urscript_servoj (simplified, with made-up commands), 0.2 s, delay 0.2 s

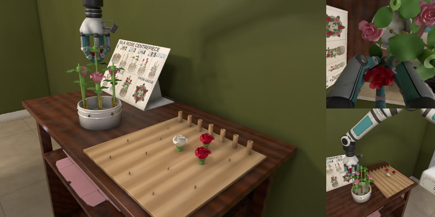R joints -38 55 75 1 51 -105, 574 402 241, -1 1 -100, -78 62 1, 10, tips 0 -14 146, 13 -4 146, 6 10 146, -8 10 146, -13 -4 145. Torso joints 839. Base. Camera 135 -471 418, 63 69 -37, 75 -66 3
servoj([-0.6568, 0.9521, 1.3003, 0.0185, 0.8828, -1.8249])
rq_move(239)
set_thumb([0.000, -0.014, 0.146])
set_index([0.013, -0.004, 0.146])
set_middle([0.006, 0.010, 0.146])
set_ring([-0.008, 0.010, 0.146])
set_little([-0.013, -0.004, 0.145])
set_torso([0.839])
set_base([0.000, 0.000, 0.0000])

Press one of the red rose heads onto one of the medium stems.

servoj([-0.6714, 0.9890, 1.2305, -0.0251, 0.9665, -1.7835])
rq_move(255)
set_thumb([0.000, -0.011, 0.145])
set_index([0.009, -0.003, 0.144])
set_middle([0.005, 0.007, 0.144])
set_ring([-0.006, 0.008, 0.145])
set_little([-0.011, -0.003, 0.144])
set_base([0.000, 0.000, -0.0002])
